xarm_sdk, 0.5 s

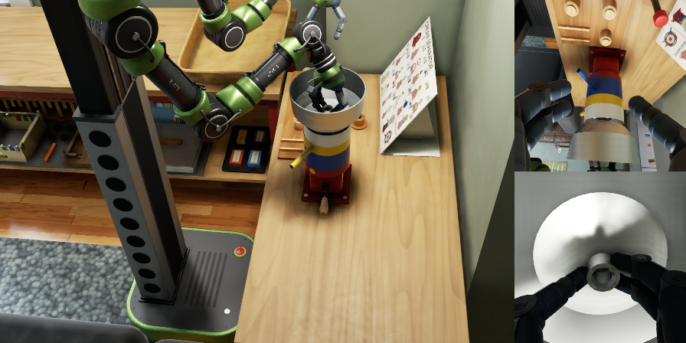R 506 82 1055, -3 2 -100, -87 49 4, 18, tips 0 -17 144, 12 18 146, -12 18 146. L 470 414 1081, 1 -59 -81, 100 0 1, 55, tips 0 37 146, 12 -36 146, -12 -36 147. Base. Camera 614 -1252 2190, -17 68 -72, 98 16 -9
right.set_servo_cartesian([506.5, 81.6, 1055.3, 177.9, 0.3, -119.7])
right.set_gripper_position(124)
right.move_thumb(0.0, -17.4, 144.0)
right.move_index(11.5, 17.8, 146.1)
right.move_middle(-11.5, 18.2, 146.1)
left.set_servo_cartesian([470.1, 413.6, 1081.4, 179.6, 36.2, 89.8])
left.set_gripper_position(373)
left.move_thumb(0.0, 36.7, 145.6)
left.move_index(11.5, -35.7, 146.3)
left.move_middle(-11.5, -35.8, 146.8)
base.move(0.0, 0.0, 0.0)

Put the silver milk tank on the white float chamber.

right.set_servo_cartesian([506.5, 81.6, 1041.7, 177.1, 0.3, -119.7])
right.set_gripper_position(24)
right.move_thumb(0.0, 8.6, 130.9)
right.move_index(11.5, -6.0, 135.2)
right.move_middle(-11.5, -5.7, 135.2)
left.set_gripper_position(375)
left.move_thumb(0.0, 36.7, 145.5)
left.move_index(11.5, -36.2, 146.3)
base.move(0.0, 0.1, 0.0)
